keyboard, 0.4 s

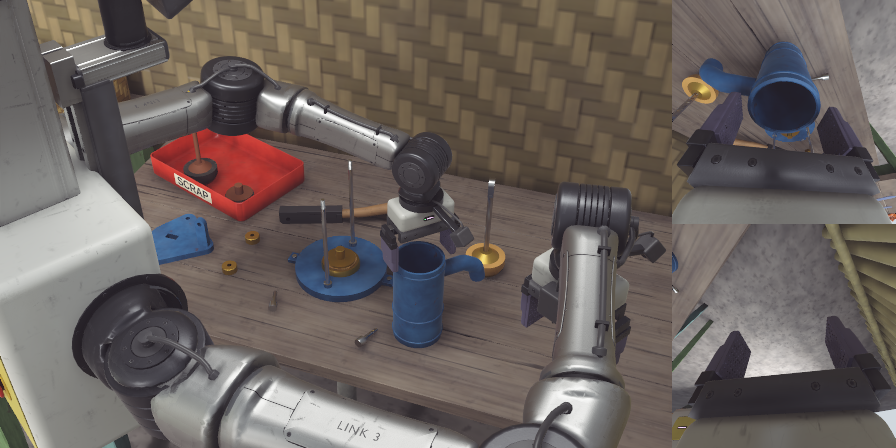R 243 726 701, 0 100 0, 61 0 -80, 94. L 100 898 1068, 0 100 0, -92 0 -39, 94. Base. Camera 1083, -3 62 79, 100 4 0

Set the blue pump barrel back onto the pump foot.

L> f22
